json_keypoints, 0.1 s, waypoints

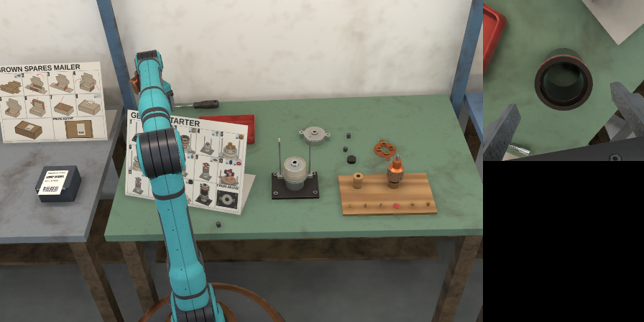R 689 -84 136, 0 0 -100, -40 91 0, 99. Base. Camera -961 81 1391, 71 -20 -68, -33 -94 -7
{"arm": {"points": [689.6, -83.8, 256.4, 713.6, -138.3, 136.3, 665.3, -29.0, 136.5]}, "base": [0.0, 0.0, 0.000]}

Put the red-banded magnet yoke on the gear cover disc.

{"arm": {"points": [690.5, -83.0, 212.0, 714.8, -137.9, 92.2, 665.7, -28.9, 91.9]}, "base": [0.6, 0.9, 0.000]}
